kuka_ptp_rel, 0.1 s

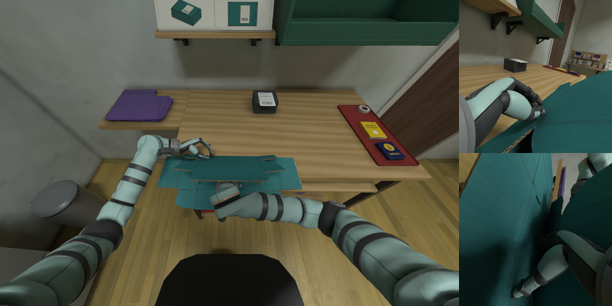R joints 47 18 -66 112 26 -116 58, 445 -3 791, 47 -48 -74, 72 70 1, 81, tips 13 -12 103, 16 93 103, 3 91 105. L joints 34 22 -8 83 113 -82 18, 513 79 836, -38 -76 -52, -84 52 -15, 2, tips 13 -33 104, 17 -48 105, 3 -48 105. Torso joints 201. Base. Head 0 43. Camera 164 1 1313, 60 0 -80, 0 -100 0

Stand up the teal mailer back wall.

R: PTP_REL {A1 -0.04, A2 -0.09, A3 0.03, A4 0.07, A5 0.03, A6 -0.18, A7 0.01}
L: GRIP(9.0)
